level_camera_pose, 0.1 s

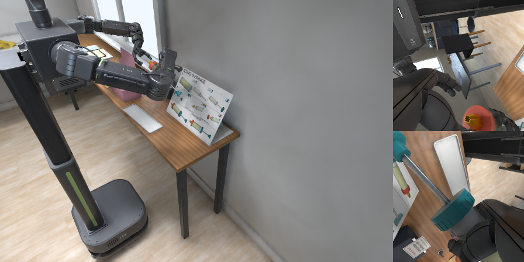R -187 610 1208, 3 56 83, -69 62 -39, 0, tips 14 31 101, 18 48 104, 3 37 101, -11 41 101, -22 52 90. L -282 521 1226, 70 57 -44, 55 -3 84, 65, tips 12 0 104, 20 -78 105, 5 -78 105, -9 -33 56, -18 -33 50. Base. Camera 1725, 0 64 77, 100 0 0
R453653552503556583431562461000t500500500i500500500m500500500r500500500l500500500 L429630557570557456555497584065t500500500i500500500m500500500r500500500l500500500 B500500500

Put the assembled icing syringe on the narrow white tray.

R453652552503556583431562461000t501521492i500490497m500499499l501500500 L427628557570556456521543588065m500501500
